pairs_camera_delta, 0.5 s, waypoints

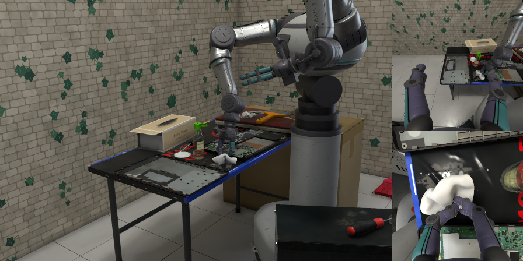R 90 86 1271, -16 99 1, -77 -13 62, 0, tips 0 -1 95, 8 1 98, -8 7 93. L 143 -122 948, -72 24 65, 64 -15 76, 83, tips 0 50 96, 8 -49 97, -8 -49 97. Camera 448, -4 -96 -28

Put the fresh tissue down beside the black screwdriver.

R: position x=+0 y=+1 z=+0 rotation rx=+0.0 ry=+0.0 rz=-0.1 thumb thumb_x=+0 thumb_y=+17 thumb_z=-12 index index_x=+0 index_y=-20 index_z=-12 middle middle_x=+0 middle_y=-3 middle_z=-1 | L: position x=+0 y=+0 z=+0
